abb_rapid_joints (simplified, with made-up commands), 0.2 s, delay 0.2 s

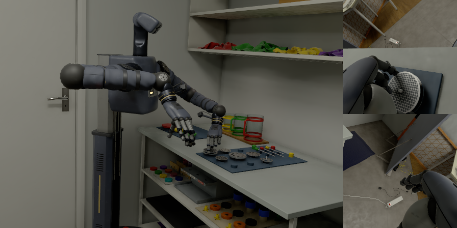R joints 69 101 -68 133 -120 73 -111, 399 -440 240, 0 0 -100, 87 -50 0, 96, tips 15 -12 123, 21 106 124, 4 106 125, -13 107 122, -28 104 102. L joints 36 58 -59 111 89 -57 -54, 402 180 36, 2 -1 -100, 0 100 -1, 47, tips 15 -8 124, 15 -97 125, 6 -44 71, -10 -40 63, -21 -39 57. Torso joints 720. Base. Camera 725 -1649 565, -28 94 -19, 95 30 5
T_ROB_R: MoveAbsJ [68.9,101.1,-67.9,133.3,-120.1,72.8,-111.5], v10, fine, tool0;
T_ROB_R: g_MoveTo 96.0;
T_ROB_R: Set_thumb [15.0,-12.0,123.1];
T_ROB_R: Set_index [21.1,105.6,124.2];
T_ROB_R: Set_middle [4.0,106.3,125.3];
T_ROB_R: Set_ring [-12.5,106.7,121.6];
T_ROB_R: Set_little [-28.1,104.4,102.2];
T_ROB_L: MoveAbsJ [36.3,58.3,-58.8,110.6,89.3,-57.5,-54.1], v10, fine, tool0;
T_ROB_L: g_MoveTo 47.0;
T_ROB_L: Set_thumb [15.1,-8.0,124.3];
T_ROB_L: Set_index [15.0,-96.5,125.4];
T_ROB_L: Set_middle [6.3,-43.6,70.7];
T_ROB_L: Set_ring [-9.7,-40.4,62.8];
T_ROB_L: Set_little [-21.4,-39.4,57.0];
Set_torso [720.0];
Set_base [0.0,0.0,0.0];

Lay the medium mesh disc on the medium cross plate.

T_ROB_L: MoveAbsJ [36.0,58.2,-58.9,110.4,89.1,-57.2,-54.2], v10, fine, tool0;
T_ROB_L: g_MoveTo 49.0;
T_ROB_L: Set_thumb [15.1,-6.0,124.3];
T_ROB_L: Set_index [15.0,-98.6,125.4];
T_ROB_L: Set_middle [6.3,-43.5,71.2];
T_ROB_L: Set_ring [-9.8,-40.5,62.6];
T_ROB_L: Set_little [-20.7,-39.3,57.8];
